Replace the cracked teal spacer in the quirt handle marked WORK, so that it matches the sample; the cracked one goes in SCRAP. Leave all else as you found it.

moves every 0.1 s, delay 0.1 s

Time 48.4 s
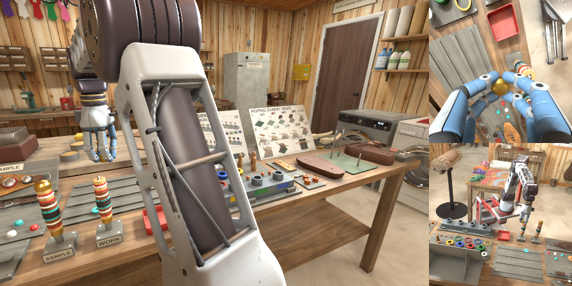C520 R422558392501600500505500400003t520491645i518511645m482509645r482490645e480490317

R495543535500538500500
R496551525501538500500
R497555515501538500500
R499557506500538500500
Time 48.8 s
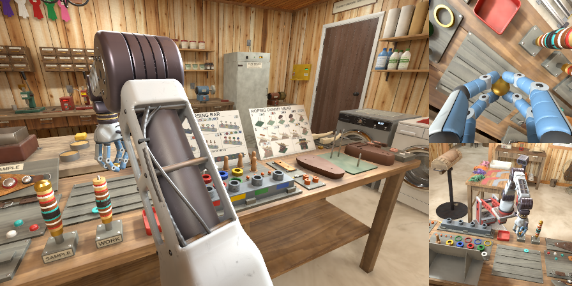C520 R420577407501600499450500413003t520491645i518511645m482509645r482490645e473500331

R500555502500536500500
R500549500501533500500
R500539500501523500500
R500527499500511501500
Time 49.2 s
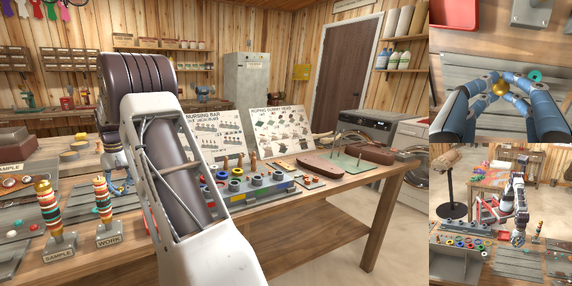C520 R420600409501600499413500452003t520491645i518510645m482509645r482490645e470506336

R500517500
R500510500
R500506500
Rt499508496i500487494m500487494r500514494
